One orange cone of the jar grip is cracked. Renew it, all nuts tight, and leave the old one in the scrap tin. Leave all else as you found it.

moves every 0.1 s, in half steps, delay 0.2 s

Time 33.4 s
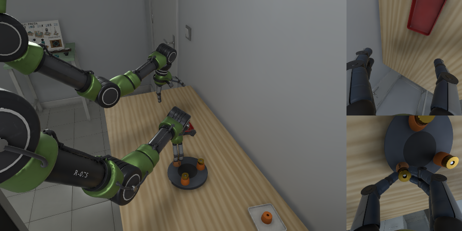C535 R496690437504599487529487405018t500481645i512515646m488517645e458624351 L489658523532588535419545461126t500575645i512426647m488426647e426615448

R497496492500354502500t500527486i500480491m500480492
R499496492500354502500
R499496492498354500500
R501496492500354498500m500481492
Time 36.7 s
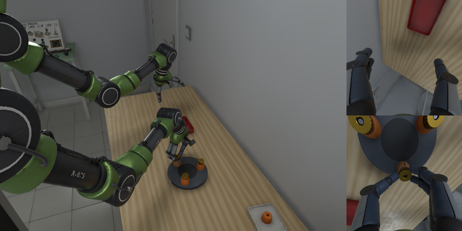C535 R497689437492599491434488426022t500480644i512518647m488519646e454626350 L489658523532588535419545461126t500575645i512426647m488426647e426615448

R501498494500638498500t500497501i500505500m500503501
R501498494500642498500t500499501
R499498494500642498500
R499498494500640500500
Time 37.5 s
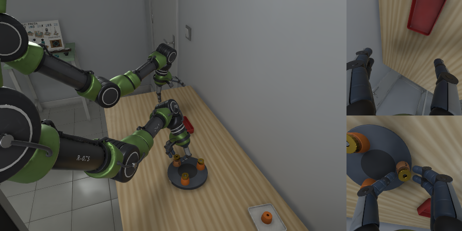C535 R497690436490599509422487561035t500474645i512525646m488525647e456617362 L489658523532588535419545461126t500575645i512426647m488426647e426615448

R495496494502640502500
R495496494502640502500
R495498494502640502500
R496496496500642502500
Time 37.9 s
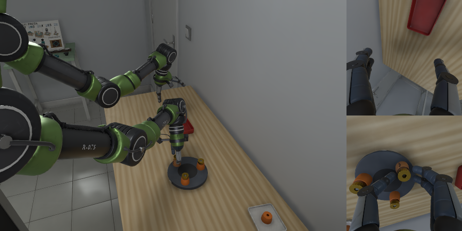C535 R496689436500599514495486599035t500474645i512526646m488525647e461609369 L489658523532588535419545461126t500575645i512426647m488426647e426615448

R498498498498642502500
R498498498498642504500
R498498500498640504500
R498498498500640504500
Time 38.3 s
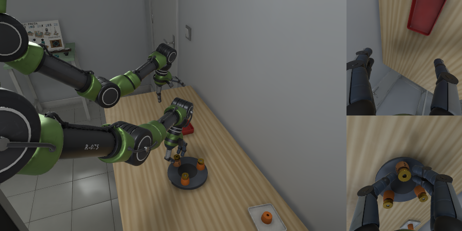C535 R496689436511599510571485568035t500474645i512526646m488525647e465609368 L489658523532588535419545461126t500575645i512426647m488426647e426615448

R498498500502632504500
R498496498502594502500
R498496496502548502500
hold
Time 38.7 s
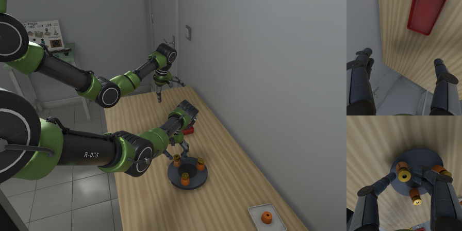C535 R496689436513599498599487493035t500474645i512526646m488525647e465614361 L489658523532588535419545461126t500575645i512426647m488426647e426615448

hold
hold
R500500498t500504500i500497500m500495500
R500500498500496498500t500505500i500496500
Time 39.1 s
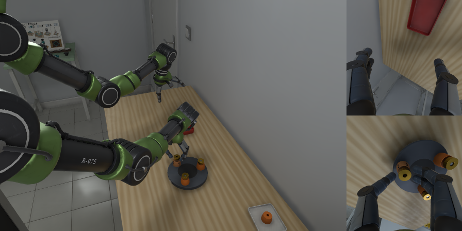C535 R496689436511599496595488472035t500474645i512526646m488525647e464617359 L489658523532588535419545461126t500575645i512426647m488426647e426615448

Rt500505500m500494500
R498498498500494500500t500505500i500496500m500495500
R498498496500494500500t500504500i500496500
R500498496500486500500t500500499i500496501
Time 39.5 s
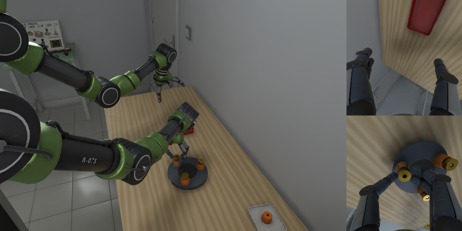C535 R496690437512599496595487473027t500478645i512522646m488521647e464616359 L489658523532588535419545461126t500575645i512426647m488426647e426615448

R499498494500448498500t500507498i500496499m500494498
R499498494500406498500t500521491i500487495m500484494
R499498494500374498500t500532484i500478490m500476489
R501498494500364500500t500529484m500478490
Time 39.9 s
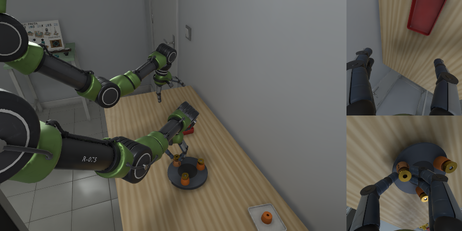C535 R496690436513599498598487484022t500479645i512518647m488518647e464615360 L489658523532588535419545461126t500575645i512426647m488426647e426615448

R501496494500360500500t500526487i500481492m500480491
R504496496500360498500t500524489i500483493m500481492
R504496496500358498500
R504496496500358498500
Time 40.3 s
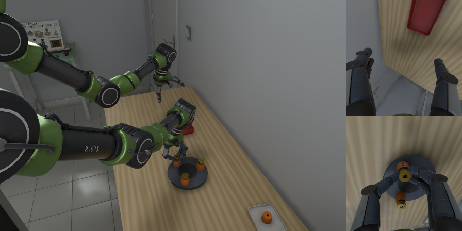C535 R496690436511599508581486557016t500483644i512517645m488515646e465609367 L489658523532588535419545461126t500575645i512426647m488426647e426615448

R504496498498358500500t500523489
R504496500496360498500i500484493m500482492
R504496500496360498500
R502496500498358496500
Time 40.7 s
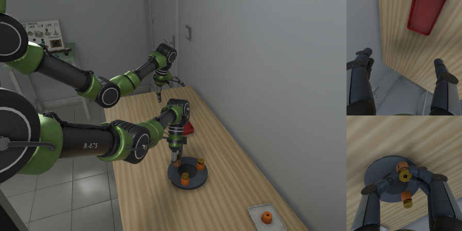C535 R496690436501599514510486598016t500483644i512517645m488515646e462608369 L489658523532588535419545461126t500575645i512426647m488426647e426615448

R502496500500358498500
R502496502500358498500
R500496502502358498500
R500494502502358498500
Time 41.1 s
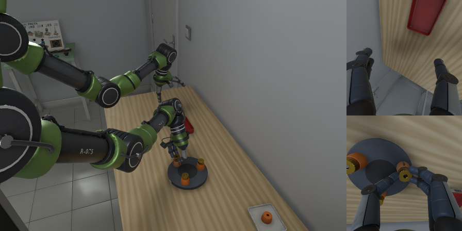C535 R497690436491599509433487573016t500483644i512517645m488515646e458614365 L489658523532588535419545461126t500575645i512426647m488426647e426615448

R498494500502358498500
R498492500502360498500
R498494500504360500500
R498494500504368500500
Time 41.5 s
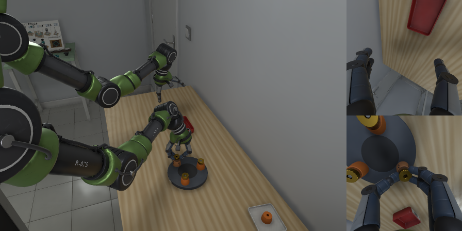C535 R497689436487599498401487497016t500483644i512517645m488515646e454622357 L489658523532588535419545461126t500575645i512426647m488426647e426615448

R500496500504406500500
hold
hold
R500498498502498500500
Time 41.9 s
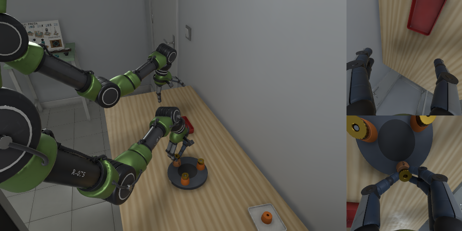C535 R497689437492599490431487428016t500483644i512517645m488515646e453626350 L489658523532588535419545461126t500575645i512426647m488426647e426615448

Ri500482493m500481492
R500494498t500521491i500485494m500482493
R498478496t500517493i500488495m500485494
R491460495502500500500t500515494i500490496m500487495
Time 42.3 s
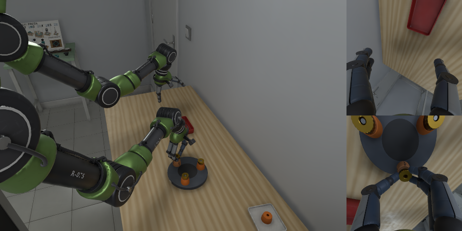C535 R497689437493599491436488424016t500483644i512517645m488515646e454626350 L489658523532588535419545461126t500575645i512426647m488426647e426615448

R475458489502498498500t500513496i500491497m500489496
R454470481502498498500t500512496m500490496
R435484473t500511497m500490497
R426494472502500500500t500511497i500492498m500491497
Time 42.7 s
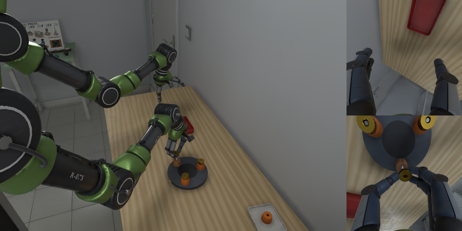C535 R495683436493599491436489424017t500483644i512518646m488516646e452627348 L489658523532588535419545461126t500575645i512426647m488426647e426615448

R427504474502500500500t500510497i500493498
R435514475502500498500m500492497
R445526478502498498500
R454538481
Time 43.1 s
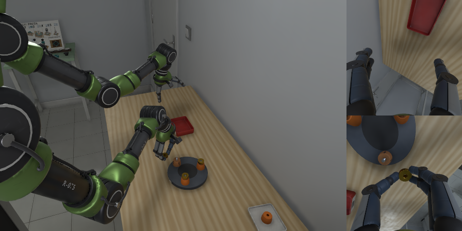C535 R482683432494600493437491423018t500482645i512518646m488516646e446632341 L489658523532588535419545461126t500575645i512426647m488426647e426615448

R462554482502500500500t500509497
R466566486502500500500
R470570487502500500500
R475566489504498498500
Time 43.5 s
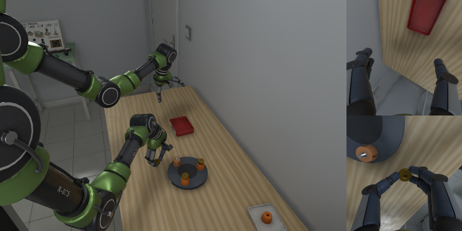C535 R475690429495600494437492423018t500482645i512518646m488516646e442634336 L489658523532588535419545461126t500575645i512426647m488426647e426615448

R481550490
R487536491
R493518495
hold
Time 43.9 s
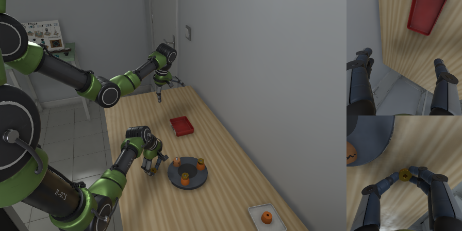C535 R471701427496600495437494422018t500482645i512518646m488516646e440635333 L489658523532588535419545461126t500575645i512426647m488426647e426615448

hold
Rt500507498i500495498m500494498 L498498498498516502500t500496500i500504500m500504500
Rt500502499i500498499m500498499 L498496500496534504500t500488500i500512500m500512500
Rt500499500i500501500m500501500 L498496500495546507500t500488500i500512500m500512500
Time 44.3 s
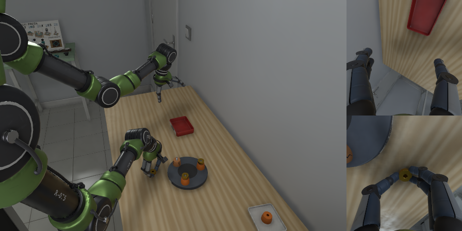C535 R470702427497600495437494422018t500483645i512518646m488516646e440636333 L489658523532588535419545462126t500575645i512426647m488426647e426615448

Rt500498500i500502500m500502500 L498498500495548509500t500489500i500511500m500511500
Rt500496500i500503500m500503500 L498500496495548509500t500489500i500511500m500511500
Rt500495501i500504500m500503500 L499500494495548509500t500489500i500511500m500511500
Rt500487501i500510500m500511500 L501498490497550508500t500489500i500511500m500511500
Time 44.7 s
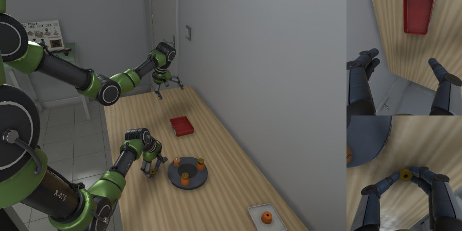C535 R470703427497600495437494422021t500482644i512521646m488519647e440636332 L489658523536590523410540483104t500561646i512440647m488440647e426614450

R498496498500502500500t500485501m500510500 L500500486497550508500t500489500i500511500m500511500
R500474498500506500500t500484501i500505500m500507500 L500500482499548510500t500489500i500511500m500511500
R502448496500512500500t500487501 L502502480499548510500t500489500i500511500m500511500
R509422493502516500500t500497501 L503504472499548510500t500489500i500512500m500512500
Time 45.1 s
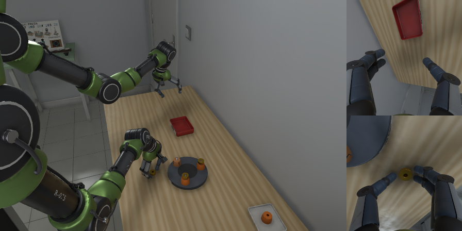C535 R470702427497600495437494423040t500472645i512529646m488528647e440636332 L489658521537593510407536510077t500548646i512453647m488453647e427612451

R519416488502518500500t500503500 L502506462499548510500t500489500i500512500m500512500
R534422478502518498500t500506500 L502510447501548508500t500495499i500503499m500503499
R549436470500518498500 L505514437503548508500t500479495i500516497m500516497
R568456460500520498500 L506518427503550510500t500497500i500502500m500502500
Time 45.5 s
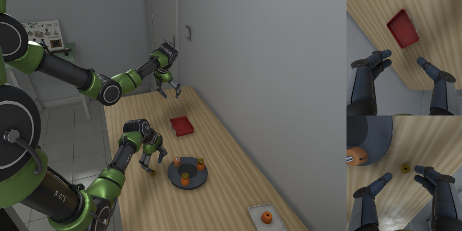C535 R472690426496600497430495429046t500466645i512530646m488529647e440636331 L490660516532595499412530537051t500535646i512467647m488467647e427613449

R584472455500520500500 L507518421503550510500t500481495i500516497m500516497
R605488444500518500500 L507520417503548510500t500506502i500498501m500498501
R620494437500518498500 L507522415503548508500
R629498431500518498500 L507520415505548508500
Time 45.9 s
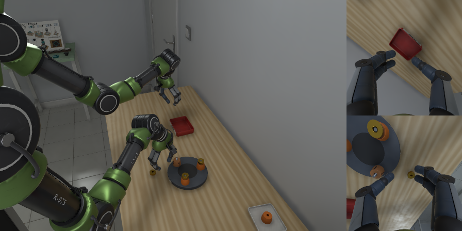C535 R485683420497600498422496438043t500470645i512530646m488529647e442636330 L491663504525596492425525562027t500521643i512477645m488477645e426619442

R631498429502518498500 L507520415505550508500t500504501
R633498429502518498500 L507520415507550507500
R633498427502518498500 L507520415507548507500
R633498429500518496500 L505520415507548507500
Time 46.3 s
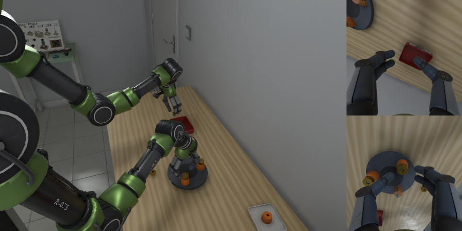C535 R507682408497600498416496446043t500470645i512530646m488529647e447636328 L492667489517598488446520582040t500529646i512472646m488472646e423624433

R631498429500518496500 L507520415507548507500
R631498429500518496500 L507522415507548505500
R631498429500520498500 L507522417507550505500
R633498429502520498500 L505520417508550503500
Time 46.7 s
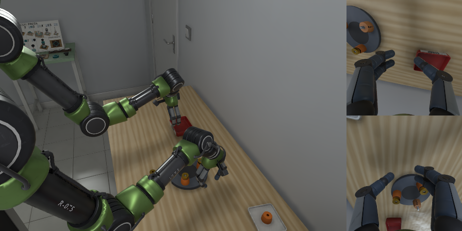C535 R531682396498600499410497456043t500470645i512530646m488529647e454635328 L493671475509599489472514595040t500530646i512472646m488472646e419629424

R631498431502518496500 L505520415508548503500
R629506431500518496500 L505522415508548503500
R622516434500518496500 L505524417508548503500
R606526442500518498500 L505528417508550501500
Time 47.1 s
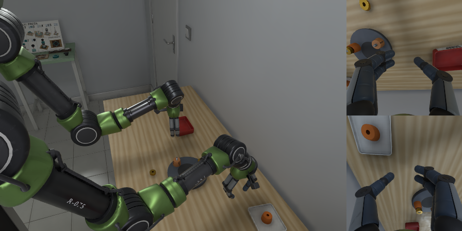C535 R554682384498600500406498466043t500470645i512530646m488529647e466631329 L495675460504600492501508600040t500530646i512472646m488472646e414633416

R587532452500518496500 L505530419508550501500
R561530467500514496500 L504532423508548499500
R538522478500510496500 L503530431508546499500
R519512490502506498500 L500526446506532499500
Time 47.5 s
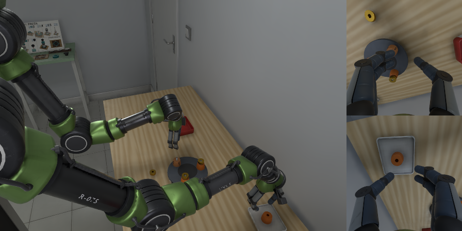C535 R573687375499600500403499477043t500470645i512530646m488529647e479624330 L496680446500600497530503595040t500530646i512472646m488472646e408636410

R508504495 L500518462
L500510480
hold
hold
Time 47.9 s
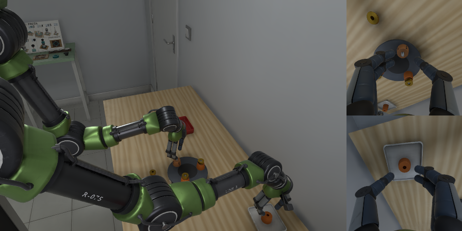C535 R577690373500600500402500481043t500470645i512530646m488529647e483622330 L496684437500600500547500588040t500530646i512472646m488472646e403637406

hold
hold
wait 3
R496498502 L496498500
hold
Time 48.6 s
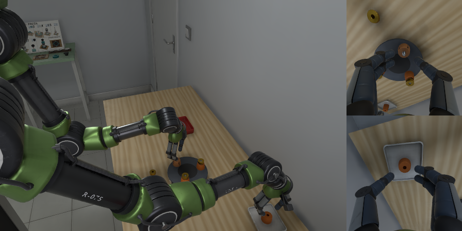C535 R577690373500600500402500481043t500470645i512530646m488529647e483622330 L497684436500600500547500589040t500530646i512472646m488472646e403637406

hold
L498498498
L498498498
hold
L498506500
L498520500
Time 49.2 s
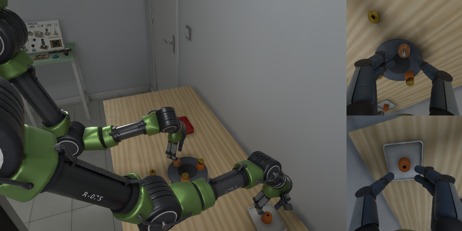C535 R577690373500600500402500481043t500470645i512530646m488529647e483622330 L496684436500600500547500589040t500530646i512472646m488472646e403637406

L496532502
L496538500
L498538500
L498534498
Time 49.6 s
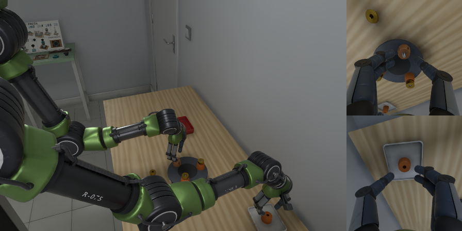C535 R577690373500600500402500481043t500470645i512530646m488529647e483622330 L496687436500600500547500588040t500530646i512472646m488472646e403637406

L498528500
L498520500
L498512500
hold
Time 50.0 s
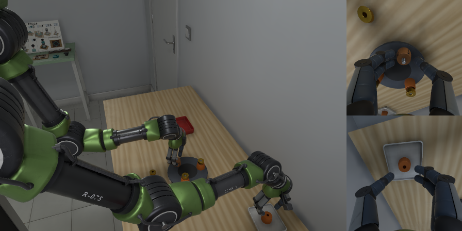C535 R577690373500600500402500481043t500470645i512530646m488529647e483622330 L496694437500600500547500589040t500530646i512472646m488472646e403637406

hold
hold
L498498498500498498500t500496500i500504500m500504500
L498498500500496498500t500495500
L498498500500494500500t500495500i500505500m500505500
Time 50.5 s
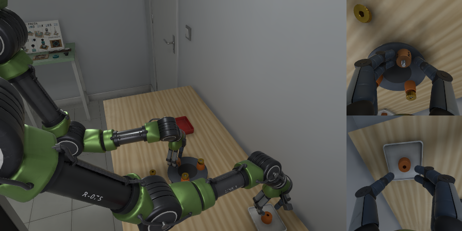C535 R577690373500600500402500481043t500470645i512530646m488529647e483622330 L496695437500600500547500589040t500530646i512472646m488472646e403637406

L498498500500494500500t500495500i500505500m500505500
L498498500500494500500t500495500i500504500m500504500
Lt500497499i500501500m500501500
L498498498500494500500t500494498i500504499m500504499
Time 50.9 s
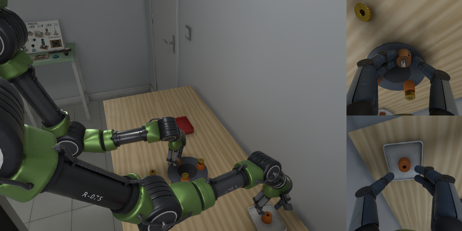C535 R577690373500600500402500481043t500470645i512530646m488529647e483622330 L496695437500600500544500590030t500524646i512477646m488477646e403637406

L498500498500494500500t500491497i500507498m500507498
L498500498500494500500t500490497i500508498m500509498
L498494500500496500500t500490497i500508498
L498468500500496500500m500508498
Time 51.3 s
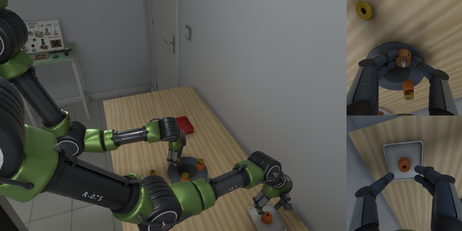C535 R577690373500600500402500481043t500470645i512530646m488529647e483622330 L496695437500600500541500591025t500521645i512479646m488479646e403637406

L498440500
L498414500500500500500
L498408502500502500500
L500424522500504500500
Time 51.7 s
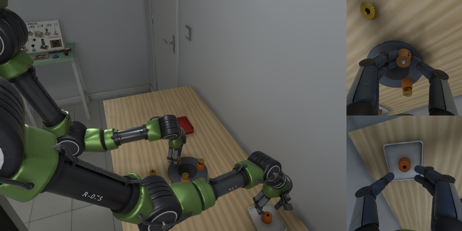C535 R577690373500600500402500481043t500470645i512530646m488529647e483622330 L496691437500600500539500592024t500521645i512480646m488479646e404637406

L503450548
L506474588
L509490618500502500500
L511496640500504500500
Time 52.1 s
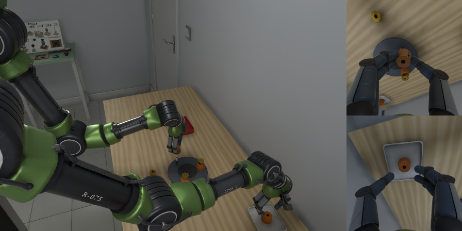C535 R577690373500600500402500481043t500470645i512530646m488529647e483622330 L497678440500600500540500592024t500521645i512480646m488479646e406637407

L512498646
L512498646
L509498640502502500500
L508502630502504500500
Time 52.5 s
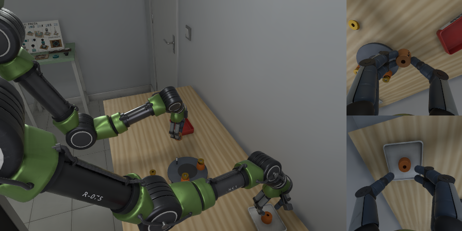C535 R577690373500600500402500481043t500470645i512530646m488529647e483622330 L499677462500600499542501591024t500521645i512480646m488479646e412634415

L509508618
L508520608502504498500
L507530600
L506540588502504498500
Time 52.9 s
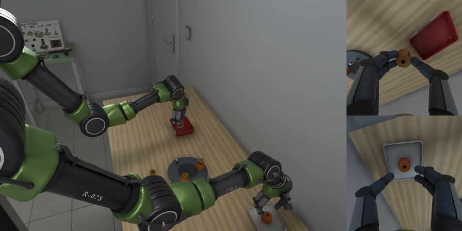C535 R577690373500600500402500481043t500470645i512530646m488529647e483622330 L501677486499600499543501590024t500521645i512480646m488479646e419629425

L506544576
L504540556
L502530538
L500516518
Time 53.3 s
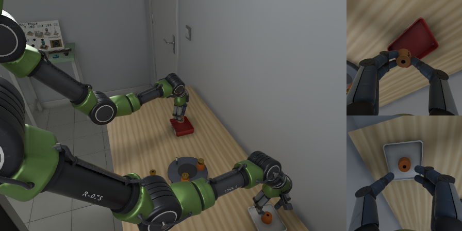C535 R577690373500600500402500481043t500470645i512530646m488529647e483622330 L502684502500600500545501589024t500521645i512480646m488479646e425623435

hold
hold
hold
hold
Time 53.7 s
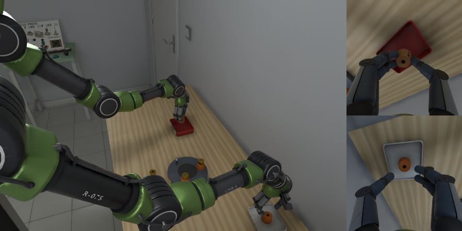C535 R577690373500600500402500481043t500470645i512530646m488529647e483622330 L503688508500600500545500589024t500521645i512480646m488479646e427620439

hold
L500498498
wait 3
L498518496
L498538496
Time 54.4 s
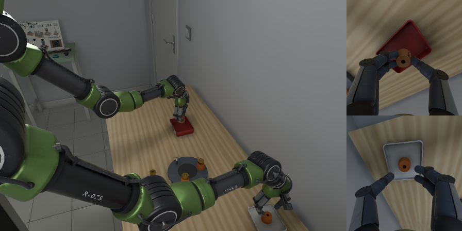C535 R577690373500600500402500481043t500470645i512530646m488529647e483622330 L503688508500600500545500589024t500521645i512480646m488479646e427620439

L498550496
L498546498500502500500
L498536500
L498524498m500509497
